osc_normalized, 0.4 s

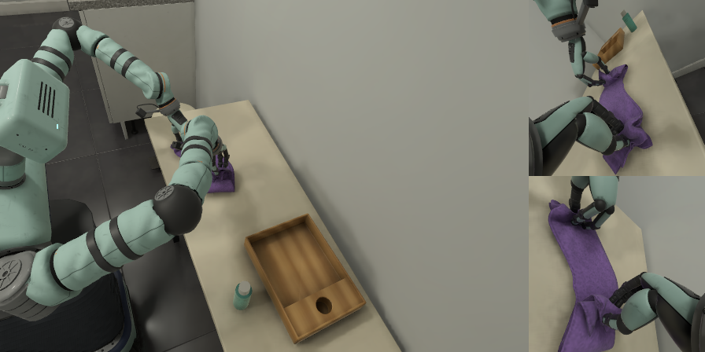R 603 38 862, 3 -31 -95, 72 67 -20, 18, tips 13 24 104, 18 54 106, 4 55 105. L 537 189 836, 3 -4 -100, -59 81 -5, 2, tips 12 -26 105, 18 -41 105, 3 -42 105. Base. Camera 352 -586 1690, 35 52 -78, 91 -40 14

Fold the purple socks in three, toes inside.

[0.022, -0.146, -0.045, 0.388, 0.034, 0.001, 0.20, 0.000, 0.000, 0.000, 0.000, 0.001, 0.001, -0.002, 0.008, -0.001, 0.000, 0.000, 0.000, 0.000, 0.000, 0.000, 1.00, 0.000, 0.000, 0.000, 0.000, 0.000, 0.000, 0.000, 0.000, 0.000, 0.000, 0.000, 0.000]
